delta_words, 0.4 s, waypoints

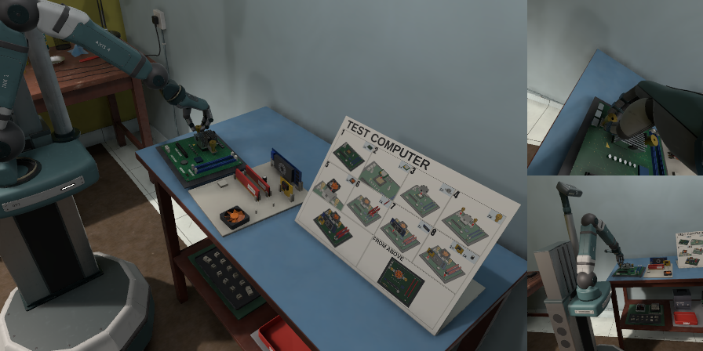R -216 668 1182, -3 100 9, 94 0 34, 12, tips 14 33 124, 21 61 125, 4 59 124. Base. Camera 735, 0 59 81, 100 0 0

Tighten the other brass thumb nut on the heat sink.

R right 2 up 1 near 2 tipaway 3 cw 5 tipleft 1 close 12t506526490i499483493m500493497 B500500500
